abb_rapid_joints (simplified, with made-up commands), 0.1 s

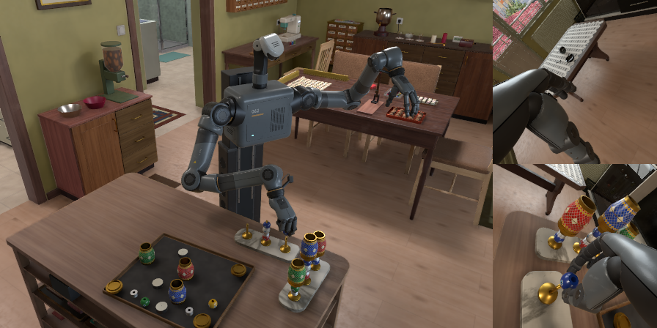R joints 14 34 -31 121 11 -85 47, 539 -164 109, 0 0 -100, 100 -4 0, 10, tips 17 27 123, 25 62 125, 6 45 64, -14 43 56. L joints 0 76 47 120 85 -103 20, 423 462 445, 0 0 -100, -100 0 0, 96, tips 17 13 122, 29 -106 123, 6 -107 125, -18 -107 121. Torso joints 676. Camera 1442 -857 1020, -76 43 -49, 49 87 2
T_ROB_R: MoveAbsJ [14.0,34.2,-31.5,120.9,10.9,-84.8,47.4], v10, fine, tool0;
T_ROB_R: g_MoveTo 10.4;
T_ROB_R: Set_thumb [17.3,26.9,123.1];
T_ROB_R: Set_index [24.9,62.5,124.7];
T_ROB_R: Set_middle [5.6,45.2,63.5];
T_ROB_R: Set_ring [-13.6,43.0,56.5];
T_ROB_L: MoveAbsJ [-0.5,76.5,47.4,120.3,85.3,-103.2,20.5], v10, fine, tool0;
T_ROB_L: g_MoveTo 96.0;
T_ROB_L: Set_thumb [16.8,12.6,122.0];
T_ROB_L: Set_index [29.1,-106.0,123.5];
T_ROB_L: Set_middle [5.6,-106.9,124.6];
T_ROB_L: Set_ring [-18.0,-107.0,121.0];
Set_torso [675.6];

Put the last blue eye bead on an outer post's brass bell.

T_ROB_R: MoveAbsJ [13.6,34.2,-31.8,120.4,10.5,-83.9,47.5], v30, fine, tool0;
T_ROB_R: g_MoveTo 0.0;
T_ROB_R: Set_thumb [20.0,40.8,119.2];
T_ROB_R: Set_index [23.9,48.5,119.7];
T_ROB_R: Set_middle [5.6,45.3,63.5];
T_ROB_R: Set_ring [-13.5,43.1,56.5];
